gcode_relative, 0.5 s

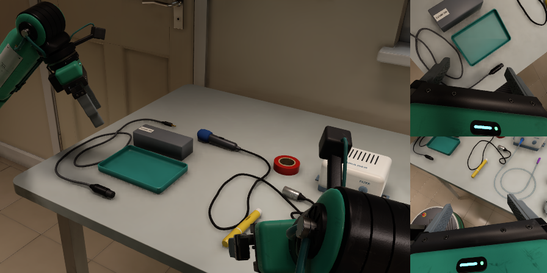R 570 -46 195, 6 75 -66, 100 -7 1, 110. L 327 462 150, 42 -7 -90, 10 -99 12, 110. Camera 398 -405 537, 17 87 -46, 98 -18 3

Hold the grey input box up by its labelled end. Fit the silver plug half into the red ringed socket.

T1 G91 G1 X9.3 Y20.0 Z-6.3 A0.3 B-0.2 C0.5 S110.0
T2 G91 G1 X9.3 Y9.3 Z-2.7 A-0.3 B-2.1 C-3.0 S110.0
